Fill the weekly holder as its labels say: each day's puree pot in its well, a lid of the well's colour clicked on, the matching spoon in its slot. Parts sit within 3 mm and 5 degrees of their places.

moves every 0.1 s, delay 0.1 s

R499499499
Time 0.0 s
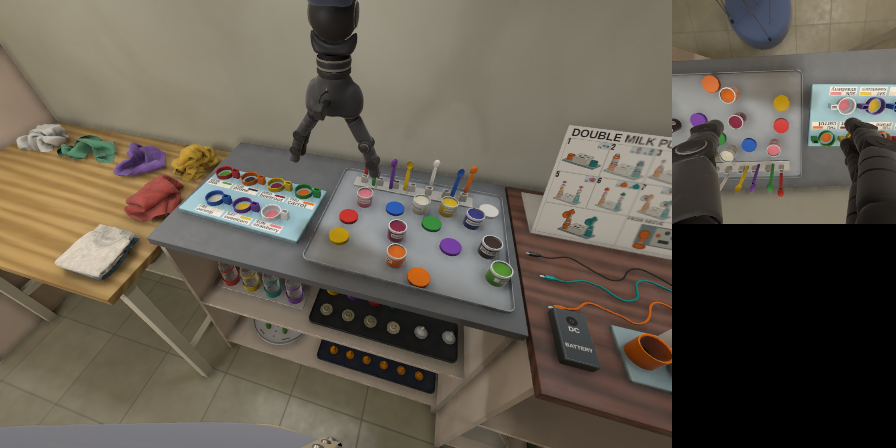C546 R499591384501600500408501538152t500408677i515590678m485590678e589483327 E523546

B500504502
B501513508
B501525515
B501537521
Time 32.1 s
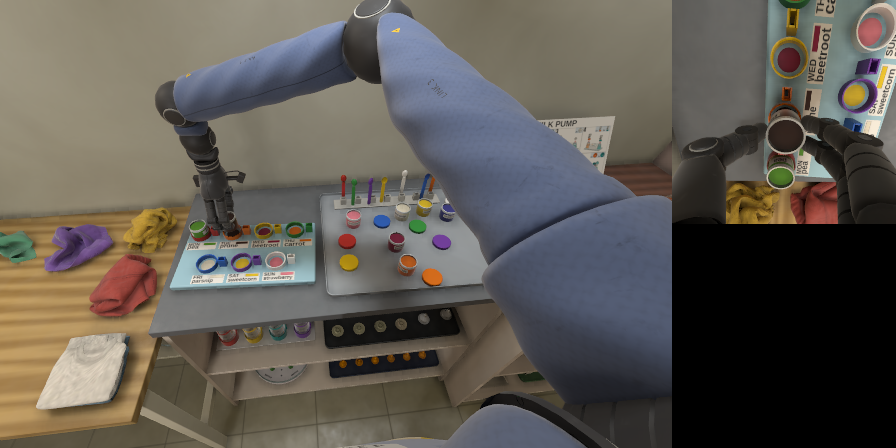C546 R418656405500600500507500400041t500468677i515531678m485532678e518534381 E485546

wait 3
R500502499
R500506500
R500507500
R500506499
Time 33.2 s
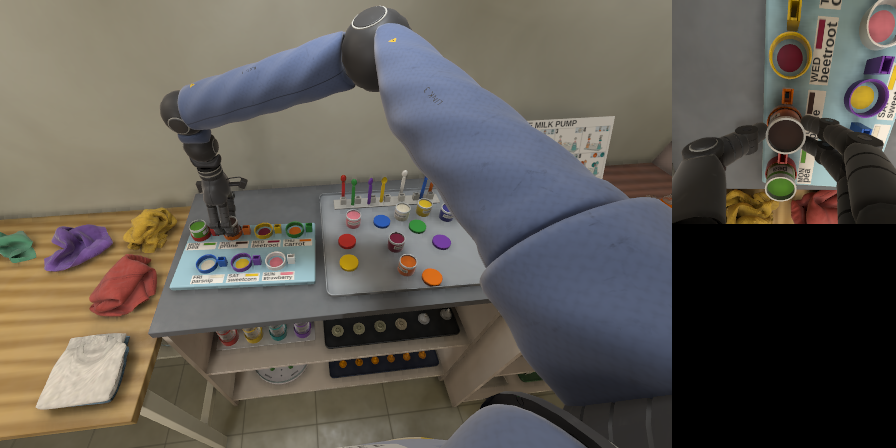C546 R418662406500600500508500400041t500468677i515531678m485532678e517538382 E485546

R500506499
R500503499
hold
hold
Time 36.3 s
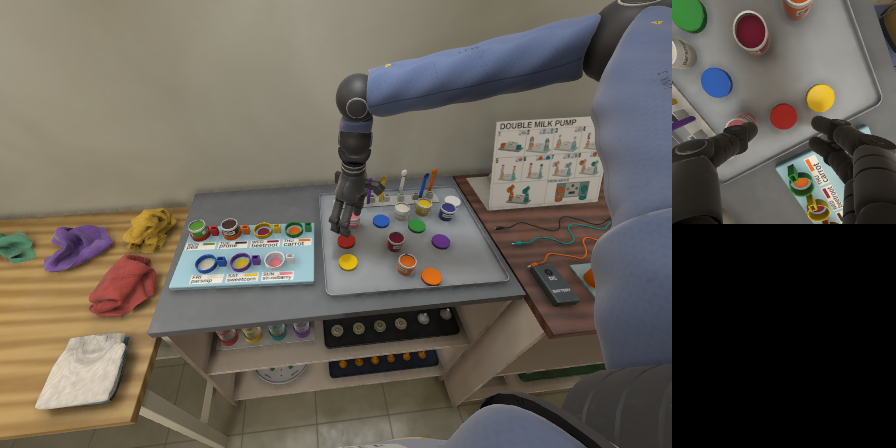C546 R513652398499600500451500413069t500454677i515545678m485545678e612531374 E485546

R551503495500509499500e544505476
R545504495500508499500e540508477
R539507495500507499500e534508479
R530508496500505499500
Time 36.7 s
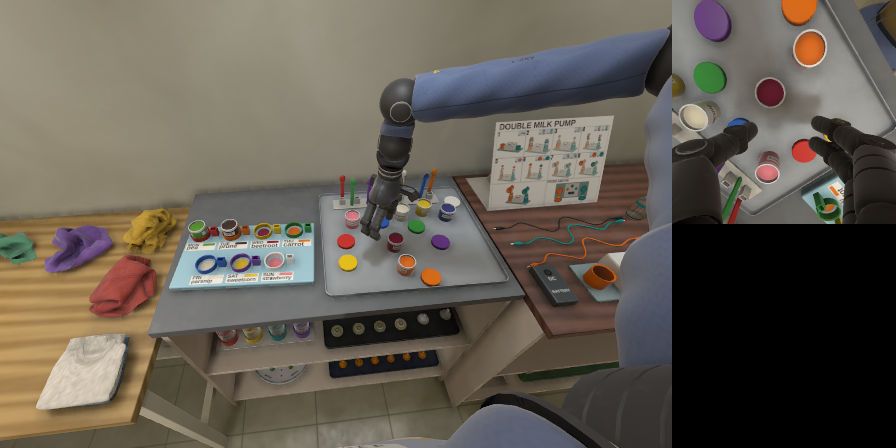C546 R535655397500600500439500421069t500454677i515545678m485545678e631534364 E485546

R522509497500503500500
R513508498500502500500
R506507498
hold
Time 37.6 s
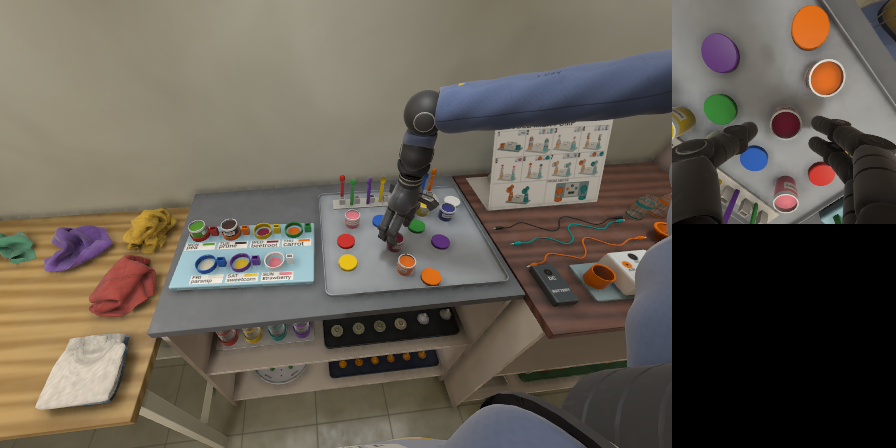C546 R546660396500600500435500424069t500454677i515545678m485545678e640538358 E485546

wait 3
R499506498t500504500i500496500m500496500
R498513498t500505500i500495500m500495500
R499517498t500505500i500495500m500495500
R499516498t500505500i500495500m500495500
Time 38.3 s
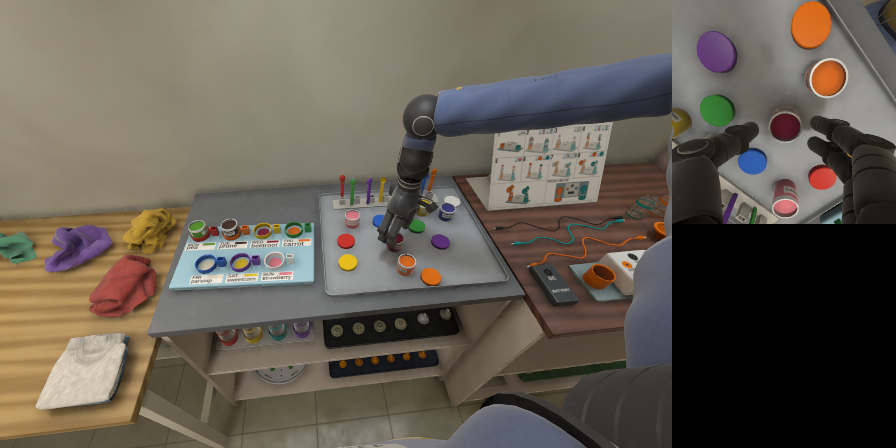C546 R545663396500600500435500424063t500456677i515542678m485542678e639539359 E485546

R499510498t500505500i500495500m500495500
R499504499t500505500i500495500m500495500
Rt500505500i500495500m500495500
R499499498t500505500i500495500m500495500
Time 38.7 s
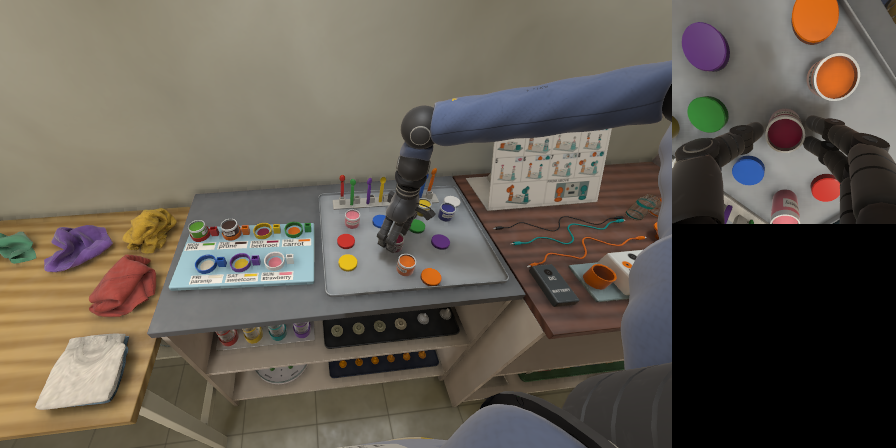C546 R545668395500600500435500424052t500462677i515537678m485537678e639542360 E485546

Rt500506500i500495500m500495500
Rt500502500i500495500m500495500
Rt500500499i500499500m500499500
Rt500505498i500497499m500496499
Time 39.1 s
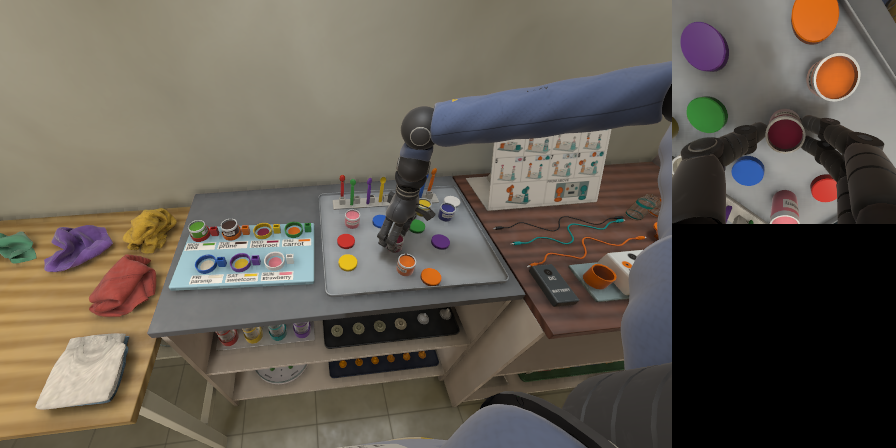C546 R545668395500600500435500424043t500466677i515532678m485532679e639542360 E485546

Rt500511497i500494498m500493498
R500497499t500514497i500492498m500491498
R499489499500499499500m500491498e499493500
R496479499500497499500i500492498e499488500
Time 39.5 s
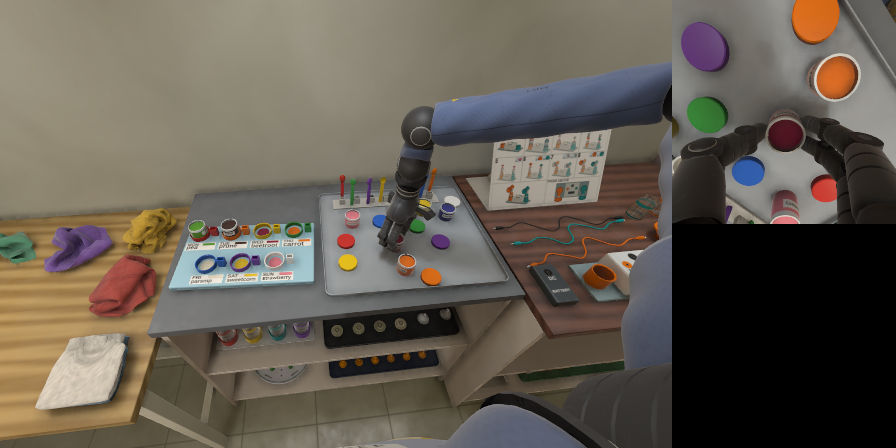C546 R546668395500600500435500424041t500468676i515531678m485532678e639542360 E485546

R485470501500494500500m500490497e492485504
R474466502500492500500
R461471503500490500500
R451476505500489500500
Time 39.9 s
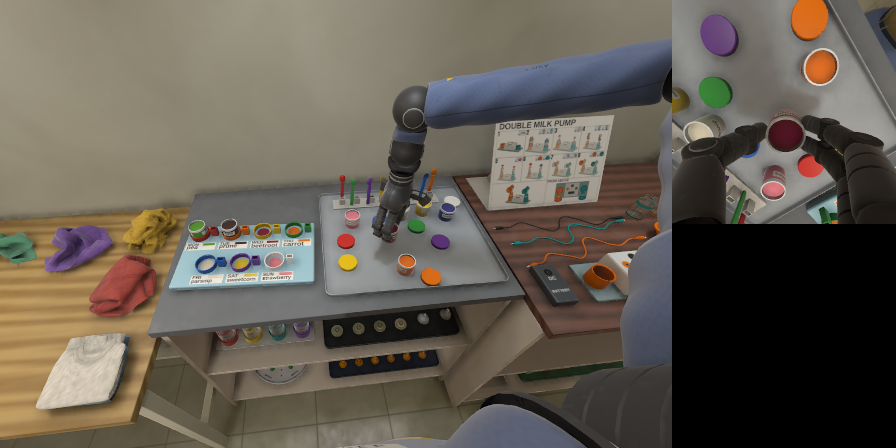C546 R538656396500600500442500418041t500468676i515531678m485532678e635535362 E485546

R446483506500489499500e454488526
R444488505500489500500e449479524
R443492505500489500500e446476522
R445494505500489500500e447486520
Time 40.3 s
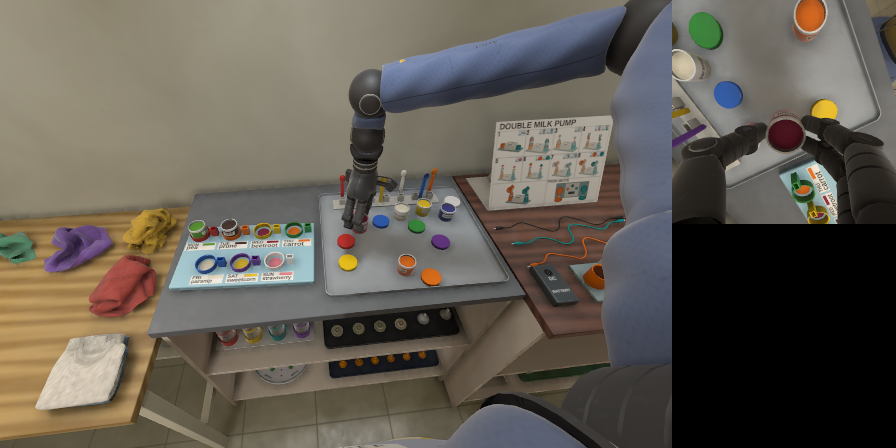C546 R515650399500600500457500410041t500468676i515531678m485532678e615528372 E485546

R444496505500488500500e450494518
R443497505500488501500e450498516
R444498505500489501500
R444498506501489501500
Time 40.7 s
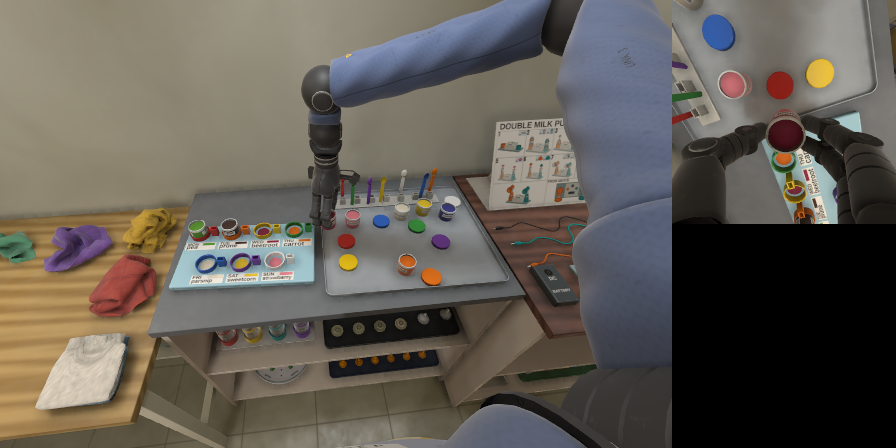C546 R491649401500600499473499404041t500468676i515531678m485532678e591523380 E485546

R444500505501489500500
R443500505501489500500e445501508
R444501505501489500500e446503506
R445503505501489501500e448506504
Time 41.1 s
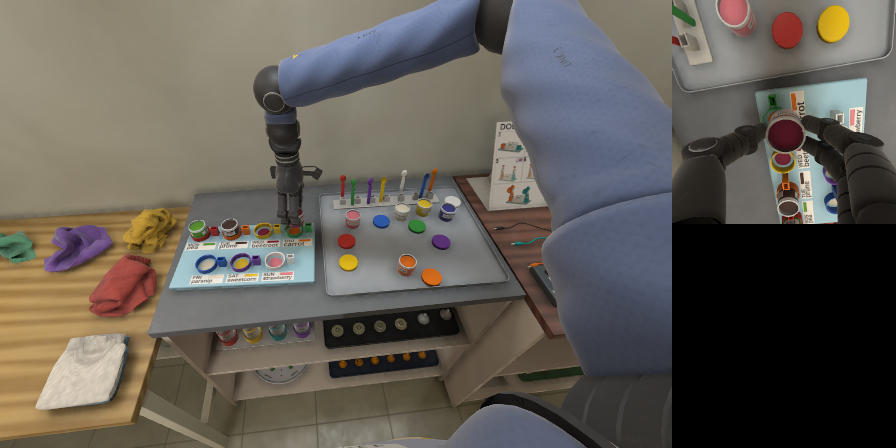C546 R467649404501600500490500401041t500468676i515531678m485532678e568523384 E485546

R452505504500490501500e454507502
R459506504500491501500e459506500
R469507503501494501500e469508500
R477508501501496501500
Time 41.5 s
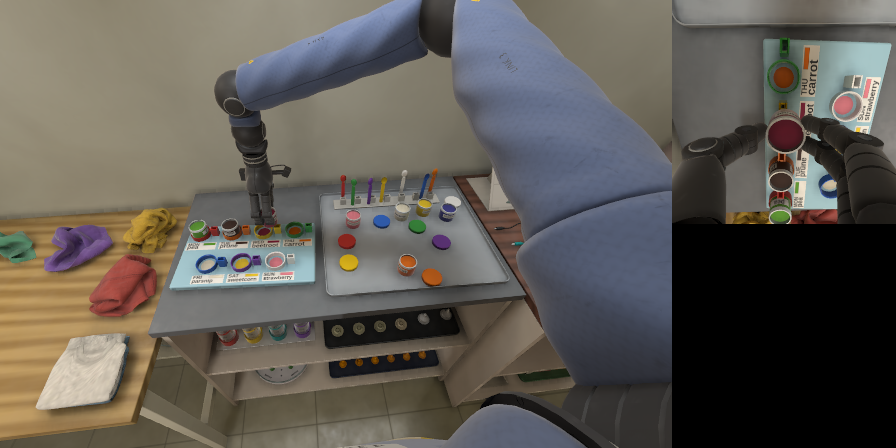C546 R447652406500600499504499400041t500468676i515531678m485532678e547525385 E485546

R486508500
R494507499501499500500
R497503499
hold
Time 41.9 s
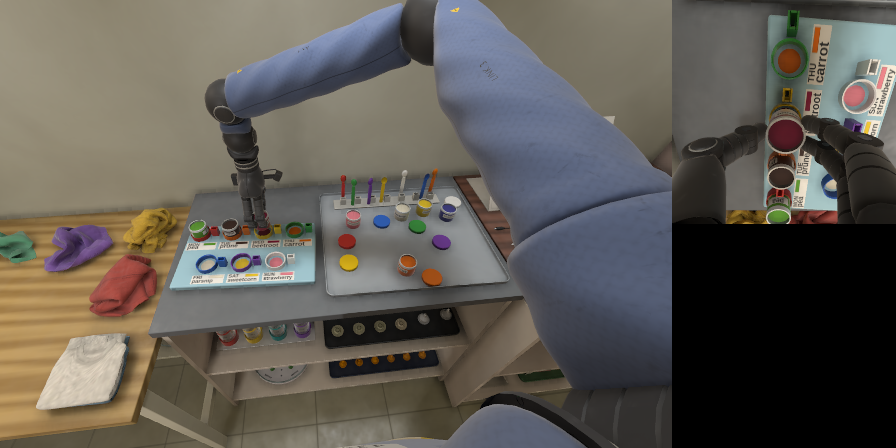C546 R442656407500600500507500400041t500468676i515531678m485532678e540528385 E485546

R499498498
hold
hold
hold
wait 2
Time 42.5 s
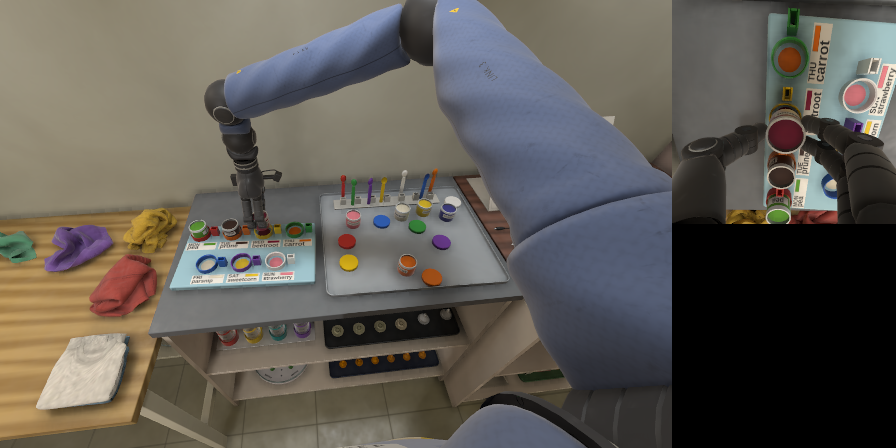C546 R442656407500600500507500400041t500468676i515531678m485532678e540528385 E485546

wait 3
R500502499
R500505499
R500506499
R499506499
R499507498
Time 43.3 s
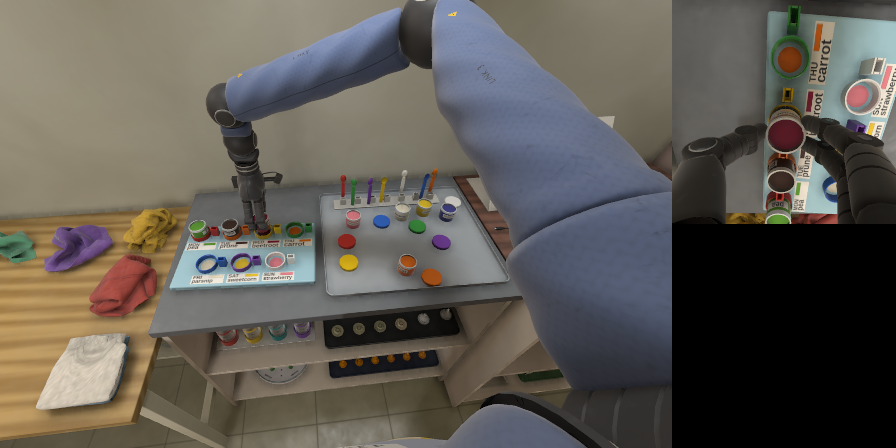C546 R442659407500600500507500400041t500468676i515531678m485532678e540529385 E485546

R500507498
R500508499
R500508499
R499506499
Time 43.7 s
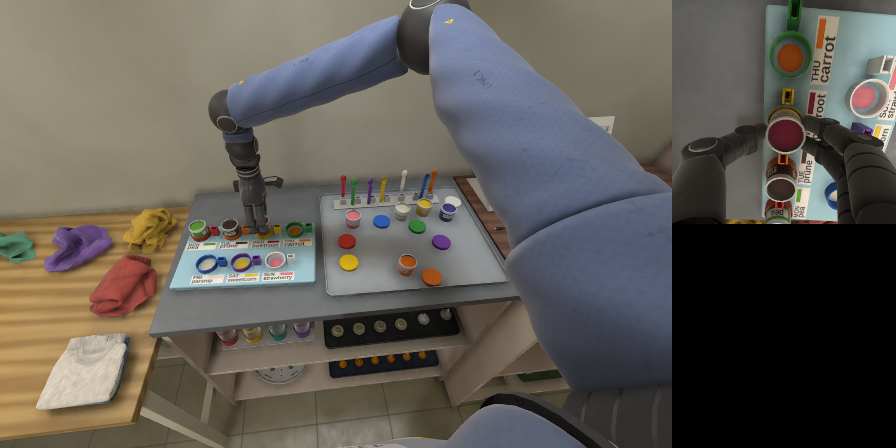C546 R442662407500600500507500400041t500468676i515531678m485532678e539532386 E485546

R499502499
hold
R500499498
hold
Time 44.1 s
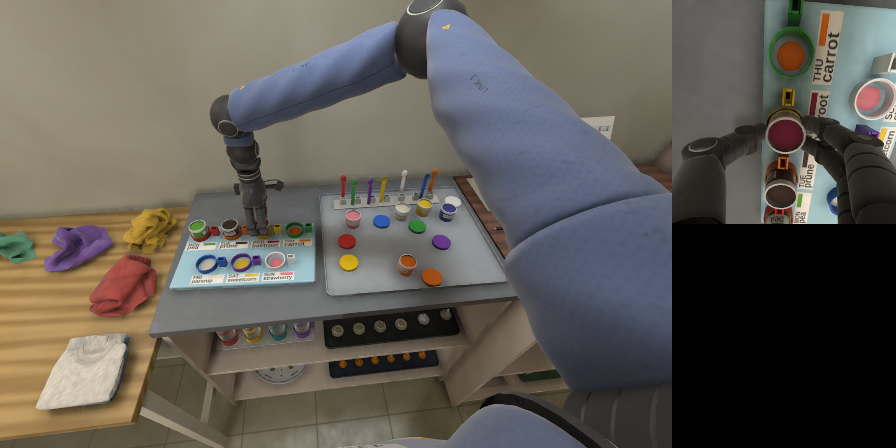C546 R442665407500600500507500400041t500468676i515531678m485532678e539533386 E485546

hold
Rt500509498i500494499m500493499
R499498499t500503500i500498500m500498500
Rt500499500i500501500m500501500
Rt500498500i500502500m500502500
R500497499t500497500i500503500m500503500
R500494499t500496500i500504500m500504500
R499486499t500488500i500512500m500511500
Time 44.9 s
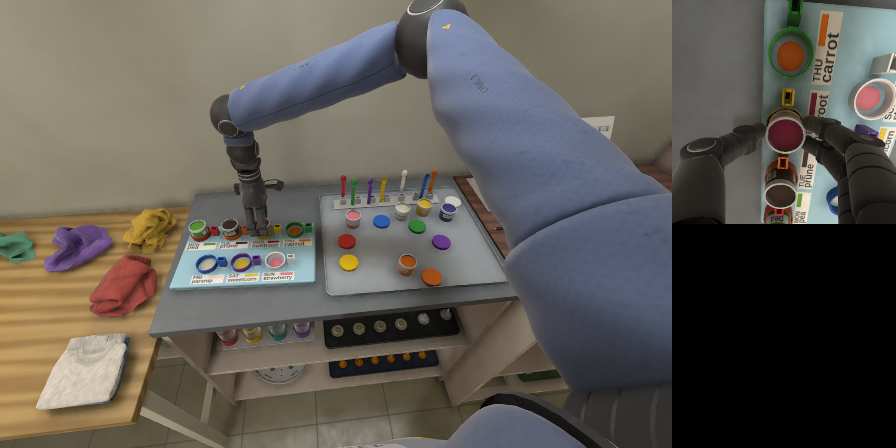C546 R442664407500600500507500400047t500465677i515534678m485535678e539533386 E485546

R501480498
R513477494
R528480489e530486500
R541485487e540486499
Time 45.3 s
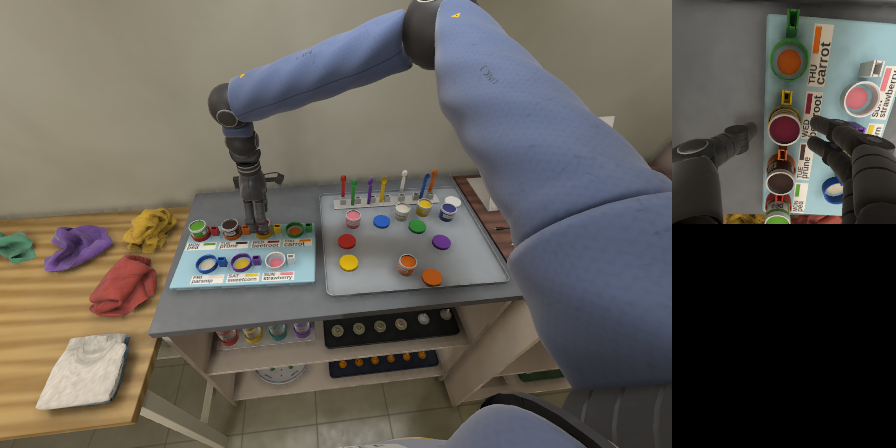C546 R447656406500600501507501400068t500454677i515544678m485544678e547527385 E485546

R547490485
R550494483
R551495483
R551497483
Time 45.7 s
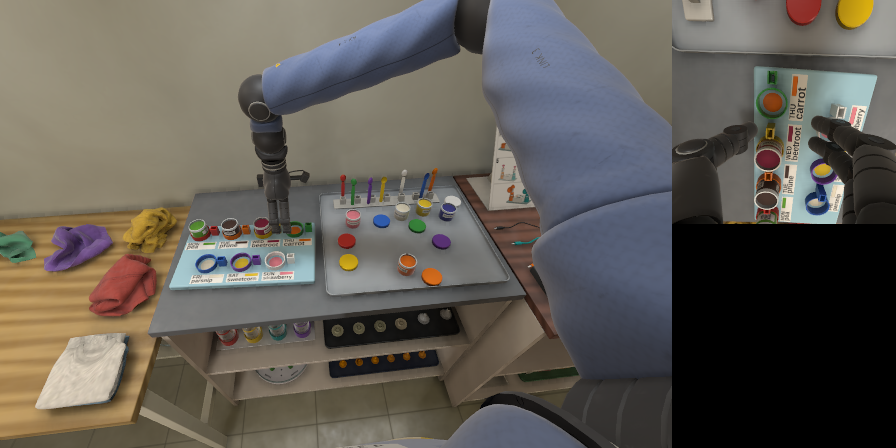C546 R464652401500600501507501400069t500454677i515545678m485545678e563523385 E485546

R549497483e547498493
R550498483e548495490
R551498483
R551499483
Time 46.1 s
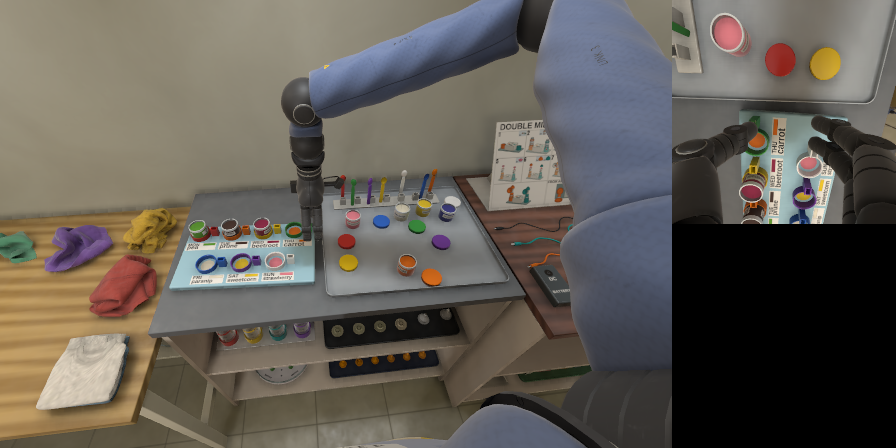C546 R486652394499600501507501400069t500453677i515545678m485545678e585522381 E485546

R552499483
R551500483e550501482
R550500483
R550500483
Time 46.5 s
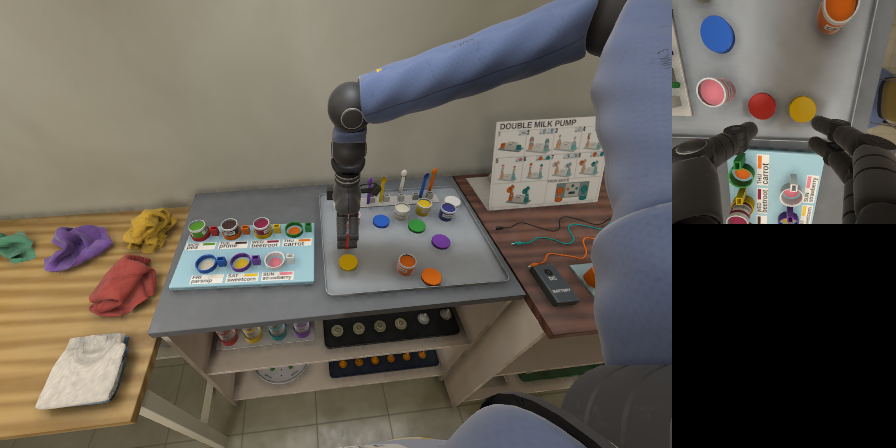C546 R509652387499600501507501400069t500454677i515545678m485545678e607522374 E485546

R550501484
R550502484e548506473
R548503484
R541504486
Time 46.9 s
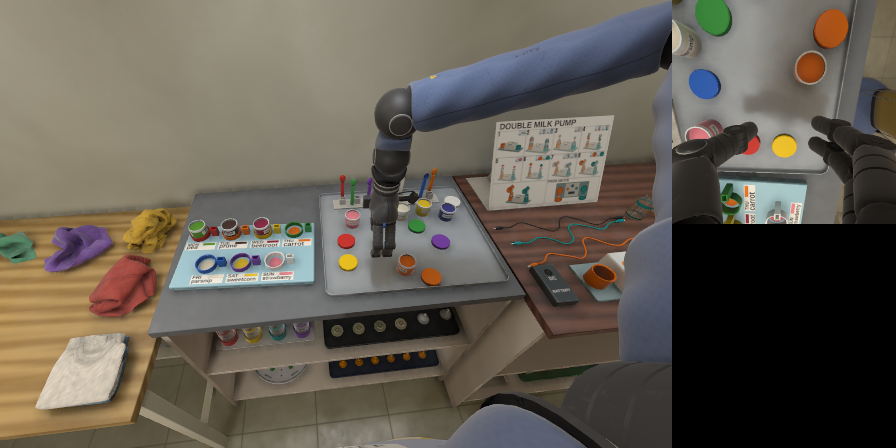C546 R531653380499600500507500400069t500453677i515545678m485545678e629524364 E485546

R536506487
R528508490
R519509493
R511508495e509504493
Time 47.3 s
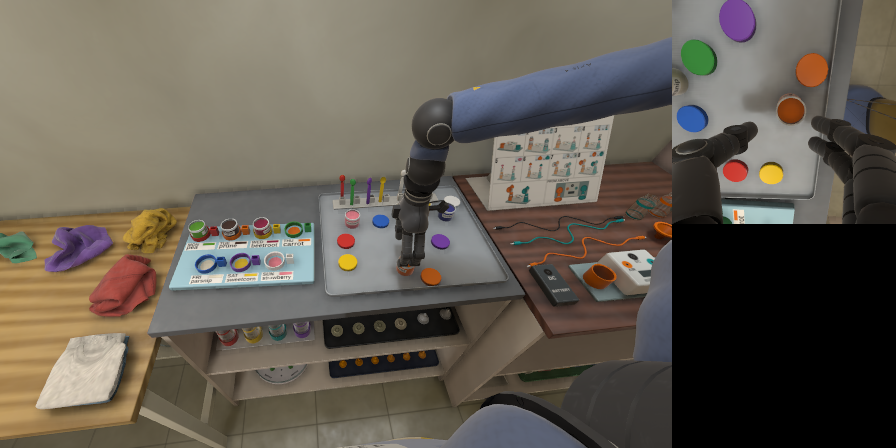C546 R547656376499600500507500400069t500453677i515545678m485545678e643529354 E485546

R505506497e504502497
hold
hold
R499499499
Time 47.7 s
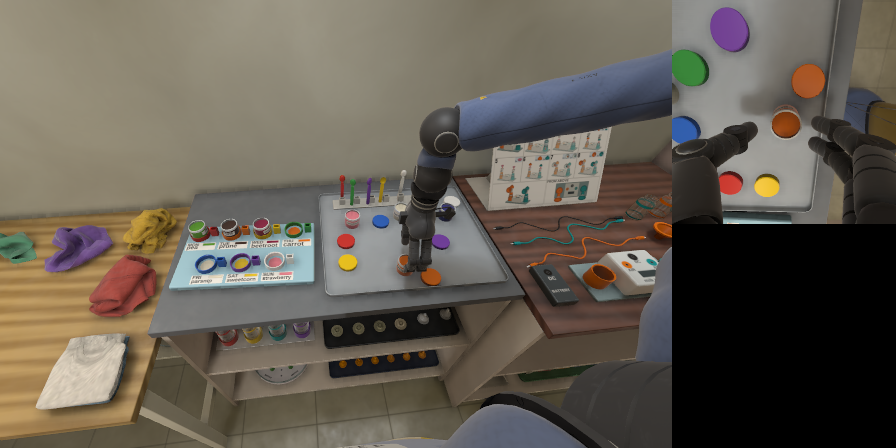C546 R550660374500600500507500400069t500454677i515545678m485545678e646530352 E485546

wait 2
R499498499
hold
R498497499
hold
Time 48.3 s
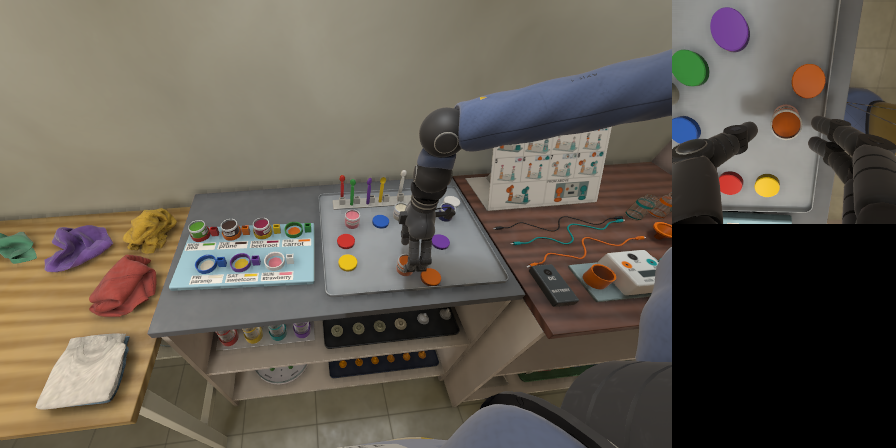C546 R550660375500600500507500400069t500454677i515545678m485545678e646530352 E485546

R499498499
hold
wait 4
R500506498t500505500i500495500m500495500
R500514497
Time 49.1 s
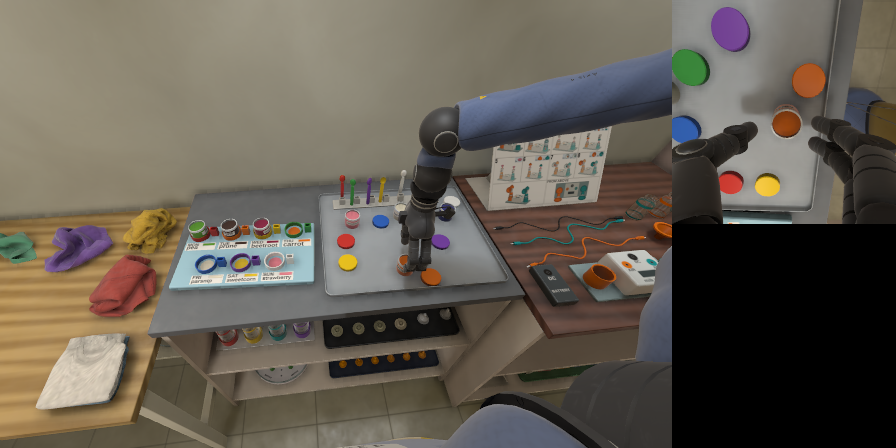C546 R550660375500600500507500400069t500454677i515545678m485545678e646530352 E485546

R500518497t500505500i500495500m500495500e503519501
R500518498t500505500i500495500m500495500e505524500
R500512498t500506500i500495500m500495500e504518499
R499505499t500506500i500495500m500495500e503509499
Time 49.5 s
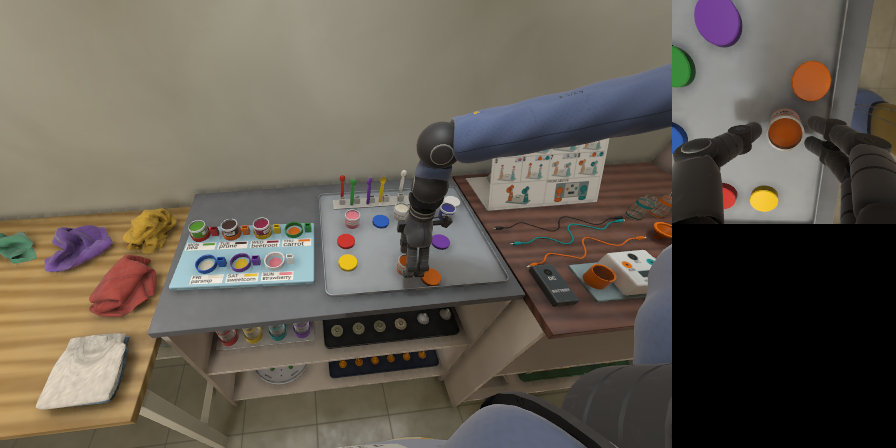C546 R550668374500600500507500400056t500460677i515539678m485539678e646536353 E485546

Rt500506500i500495500m500494500
Rt500506500i500495500m500494500
R499499498t500506500i500495500m500494500
Rt500501500i500495500m500499500
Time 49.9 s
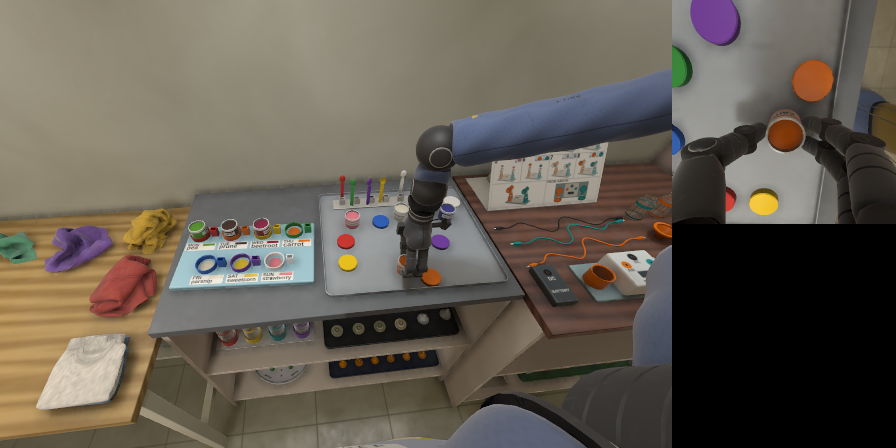C546 R550669374500600500507500400044t500467677i515533678m485533679e646538354 E485546

Rt500502499i500499500m500498499
Rt500507498i500497499m500495499
Rt500512497i500494498m500492498
R499497499t500514496i500491498m500489498
R498489499m500489497
R496479500i500491498
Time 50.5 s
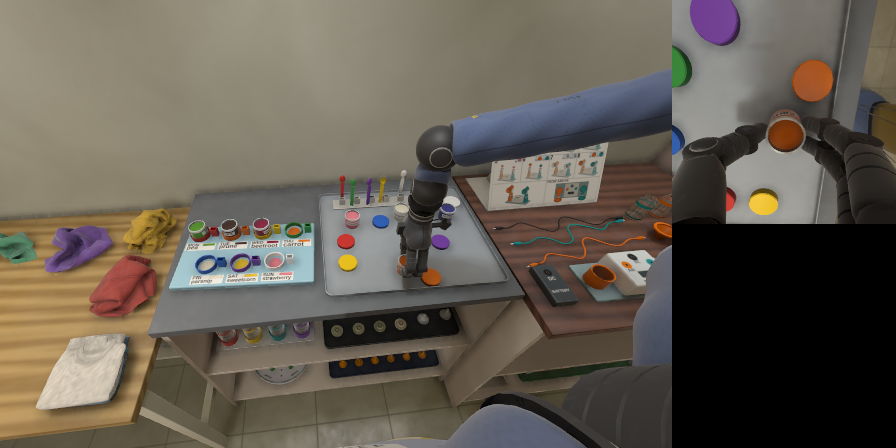C546 R550669374500600500507500400041t500468677i515531678m485532678e646538354 E485546

R488470504
R477465508
R464469513e468474520
R455476517e458473526
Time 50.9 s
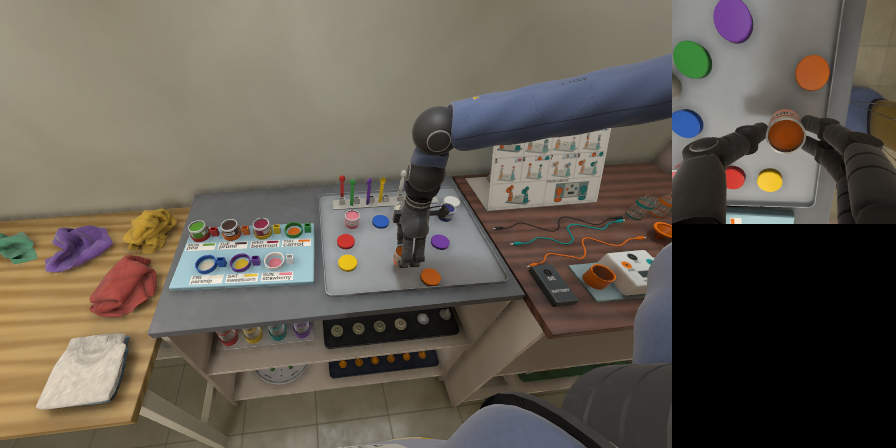C546 R545658376499600500507500400040t500469677i515531678m485532678e643533355 E485546

R450482520e453481528
R449488520e453490527
R449493519e454495525
R449495519e454497523
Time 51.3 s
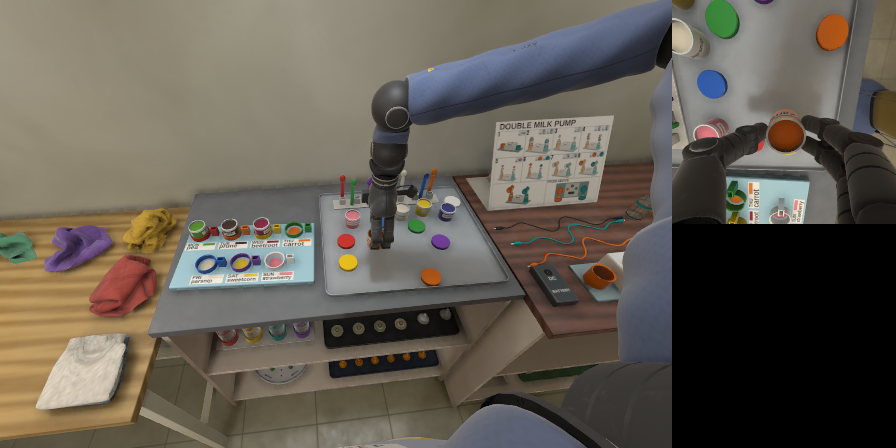C546 R525650385501600500507500400040t500469677i515531678m485532678e623523367 E485546

R449496520e454498521
R447497521
R447499520
R449500519
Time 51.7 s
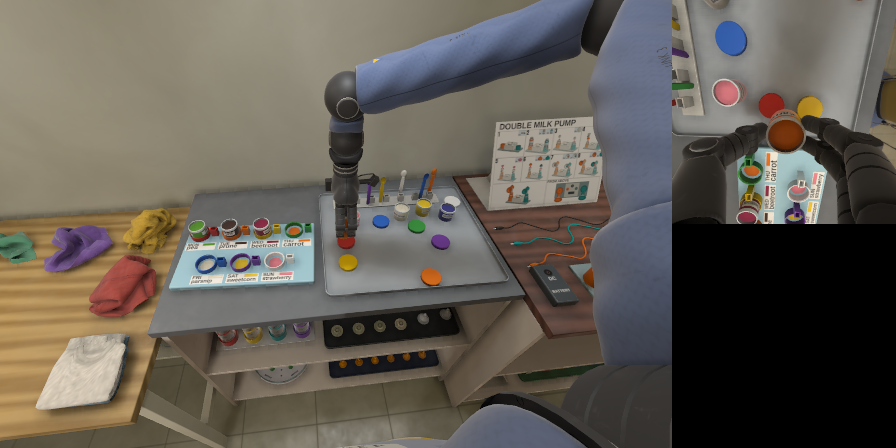C546 R503649394500600499507499400040t500469677i515531678m485532678e600522377 E485546

R450501520e453503513
R451503519
R455504517
R462505514
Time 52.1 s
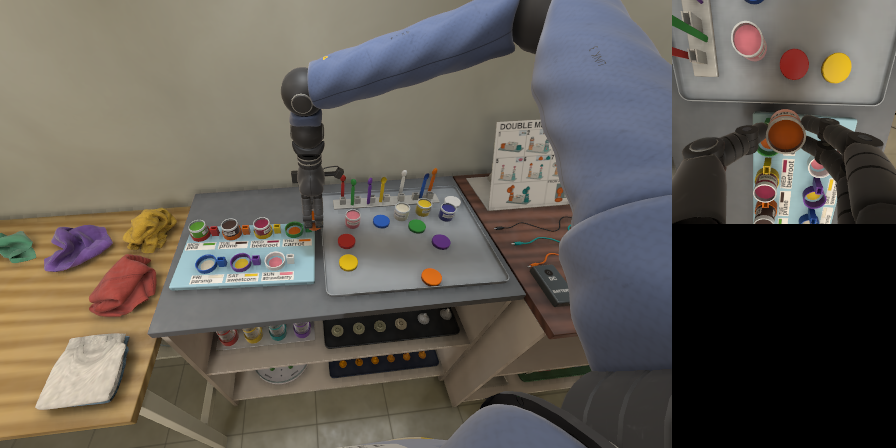C546 R481650403501600499507499400040t500469677i515531678m485532678e579523383 E485546

R471507510
R479509507
R488508504
R494506501
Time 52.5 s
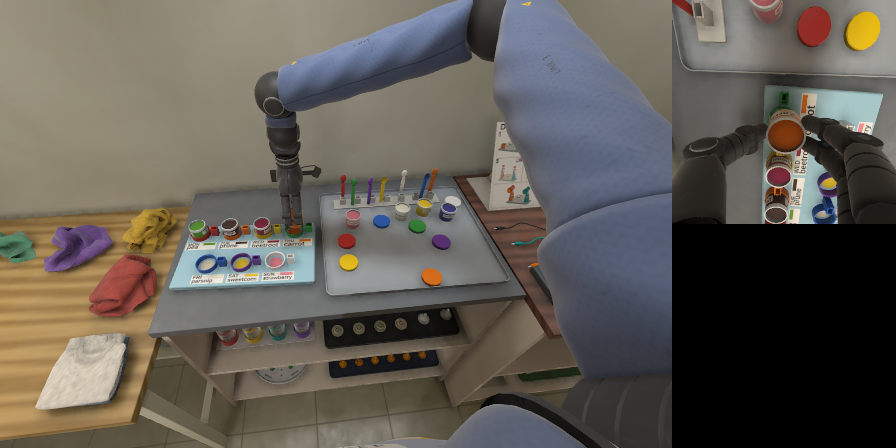C546 R468654408501600499507499400040t500469677i515531678m485532678e565527385 E485546

hold
hold
R500498499
hold
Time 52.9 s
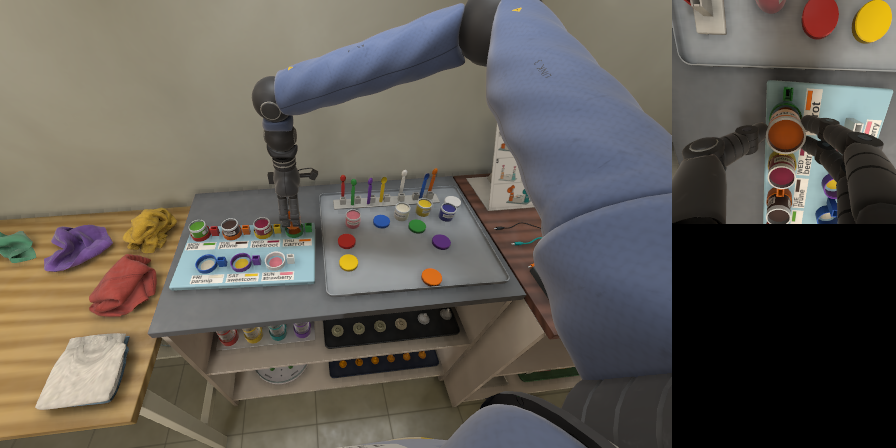C546 R466656408500600500507500400040t500469677i515531678m485532678e564528386 E485546

hold
hold
R500499498
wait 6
R499501499499500500500
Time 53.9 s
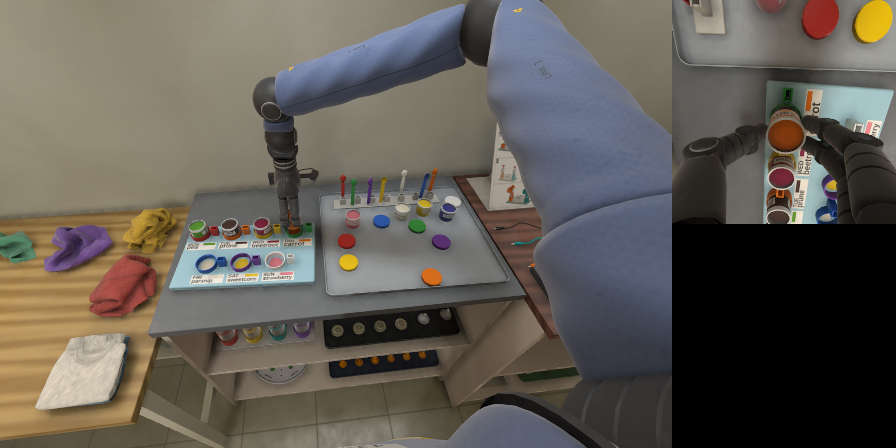C546 R467656408500600500507500400040t500469677i515531678m485532678e564528386 E485546

R499504499
R499506498499500499500
R500505498
R499506499500500500500e498504501
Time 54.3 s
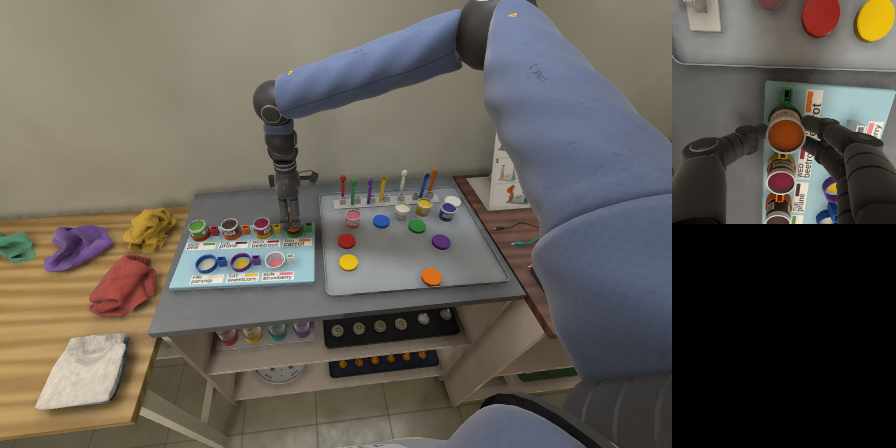C546 R467659408501600498507498400040t500469677i515531678m485532678e563530386 E485546

R499507499
R499507498
R499508498
R499506499
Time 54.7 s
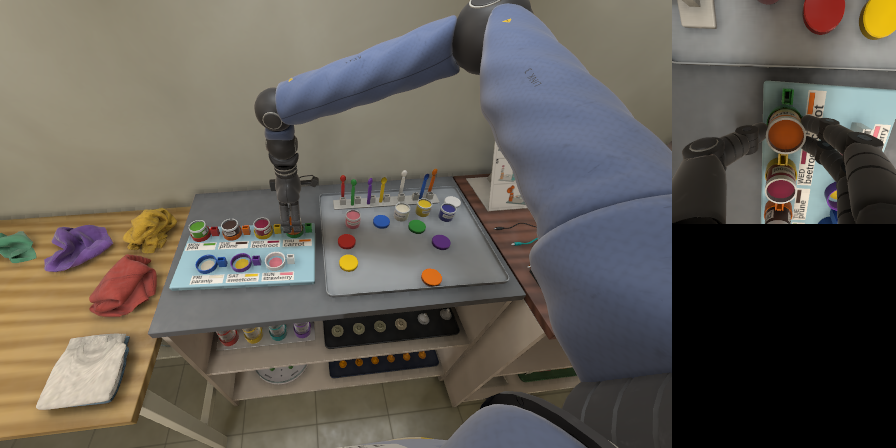C546 R467663408501600498507498400040t500469677i515531678m485532678e562532386 E485546

R500503499
hold
hold
hold
Rt500506499i500495499m500494499
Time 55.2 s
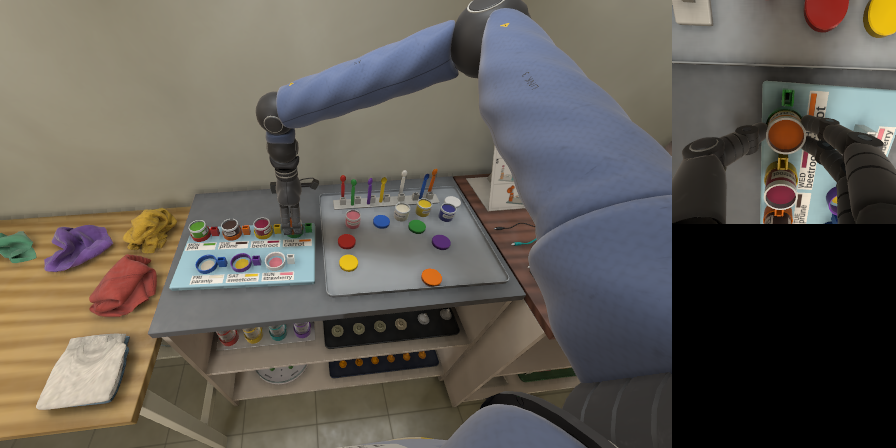C546 R467665408500600498507498400041t500469677i515531678m485532678e562533387 E485546

R499498499t500499500i500499500m500499500
Rt500498500i500502500m500501500
R499498499t500498500i500503500m500503500
R499496499t500497500i500504500m500504500
R499494498t500492500i500507500m500508500
R499487498t500487500i500511500m500511500
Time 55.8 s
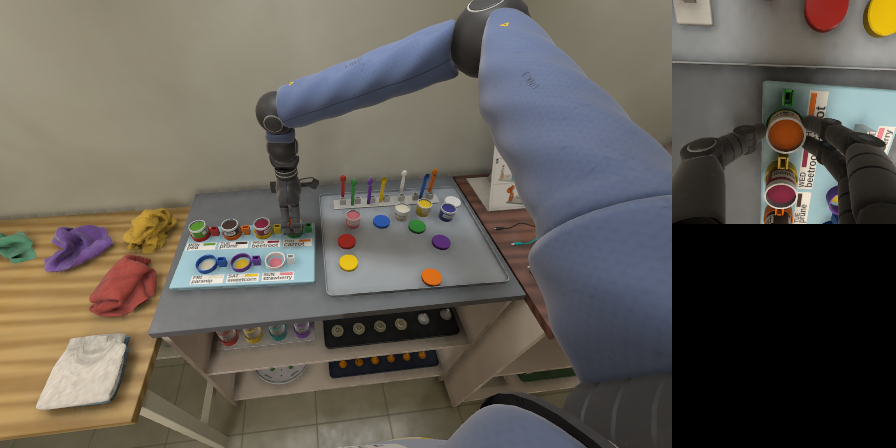C546 R467664409500600498507498400047t500466677i515534678m485535679e562533386 E485546

R501480499t500490500m500508500
R508472501500503500500
R517468502500505500500e520482495
R530470506500507500500
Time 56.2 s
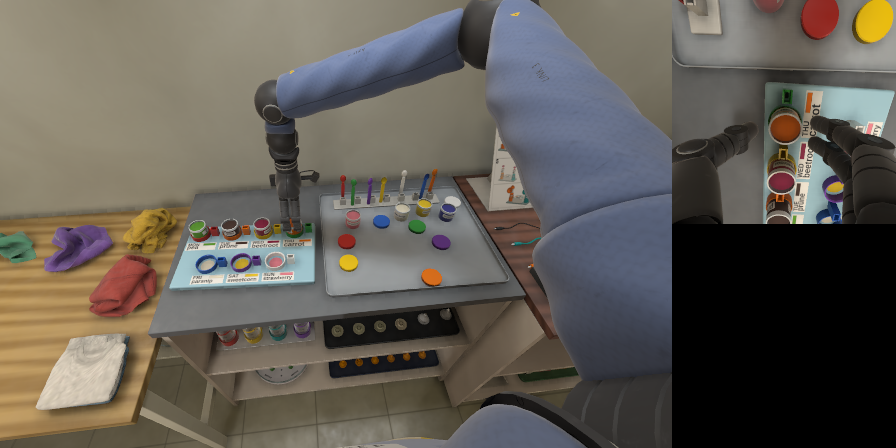C546 R469655409500600499504499400068t500454677i515545678m485545679e568526385 E485546

R541478508500507500500
R548485509500508500500
R550489510500508499500e541497491
R550492510500508499500e539498490
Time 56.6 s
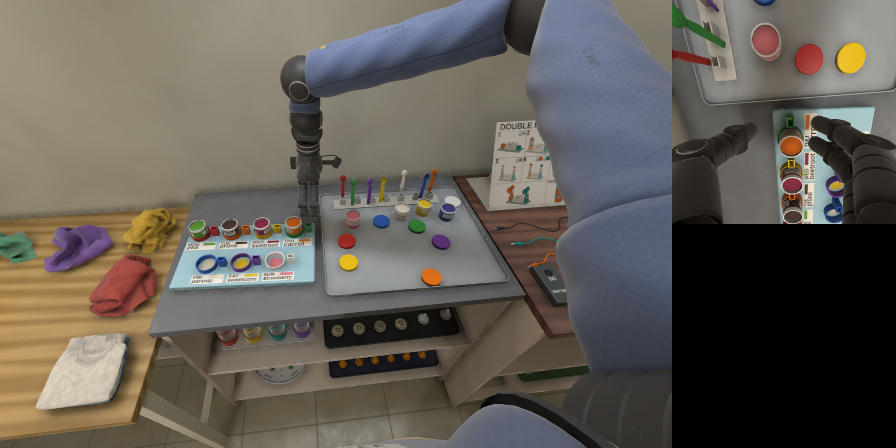C546 R485647413499600499495499400069t500454677i515545678m485545679e582523382 E485546

R549495510500508499500e539500489
R550497510500508500500e541501487
R551497510500508500500
R551498510500508499500
